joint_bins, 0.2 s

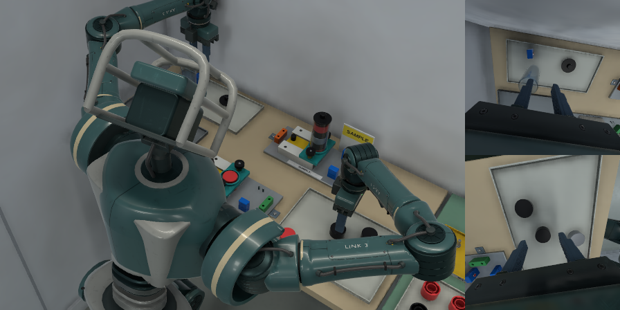R joints 107 48 -112 114 -83 77 -43, 414 -200 80, -1 0 -100, -97 -26 1, 63. L joints 110 56 -111 66 -78 91 -167, 527 452 154, -1 0 -100, 9 -100 0, 37. Torso joints 373. Base. Camera -390 -606 1192, 49 49 -72, 71 -70 1

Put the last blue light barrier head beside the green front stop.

128 128 128 128 128 128 128 146 107 110 126 78 134 118 128 85 128 128 128 128
